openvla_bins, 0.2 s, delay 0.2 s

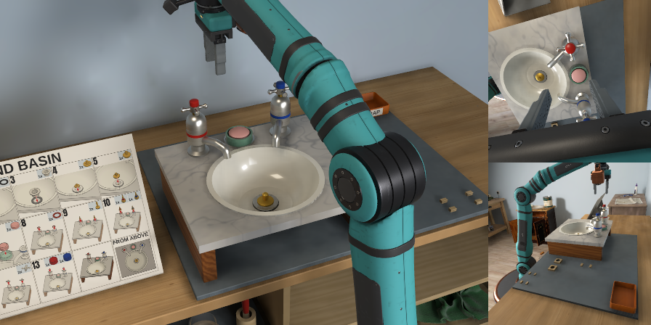R -62 -216 1286, 2 81 58, -35 -54 77, 60. Camera 924, -3 -81 -58

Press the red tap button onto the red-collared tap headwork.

128 128 128 128 128 128 138
